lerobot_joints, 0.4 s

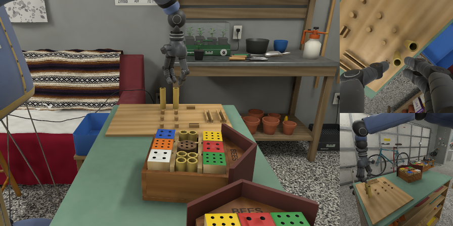R joints 114 -7 -117 80 -64 28 50, 762 246 980, 0 0 -100, -62 79 0, 32, tips 0 -28 176, 15 26 178, -15 27 178. Torso joints 662. Base. Camera 719 -958 1319, 1 92 -38, 100 -1 0
{"j1.pos": 114.0, "j2.pos": -7.2, "j3.pos": -116.8, "j4.pos": 80.5, "j5.pos": -64.4, "j6.pos": 28.2, "j7.pos": 50.3, "grip.pos": 21, "thumb_x.pos": 0.0, "thumb_y.pos": -28.3, "thumb_z.pos": 176.1, "index_x.pos": 15.2, "index_y.pos": 26.4, "index_z.pos": 178.3, "middle_x.pos": -15.2, "middle_y.pos": 26.8, "middle_z.pos": 178.1, "t1.pos": 661.8, "forward.pos": 0.0, "left.pos": 0.0, "turn_left.pos": 0.0}

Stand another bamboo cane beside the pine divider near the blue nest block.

{"j1.pos": 112.7, "j2.pos": -7.4, "j3.pos": -117.1, "j4.pos": 80.5, "j5.pos": -63.9, "j6.pos": 27.0, "j7.pos": 50.5, "grip.pos": 21, "thumb_x.pos": 0.0, "thumb_y.pos": -27.6, "thumb_z.pos": 176.1, "index_x.pos": 15.2, "index_y.pos": 26.3, "index_z.pos": 178.3, "middle_x.pos": -15.2, "middle_y.pos": 26.9, "middle_z.pos": 178.1, "t1.pos": 661.7, "forward.pos": 0.0, "left.pos": 0.0, "turn_left.pos": 0.0}
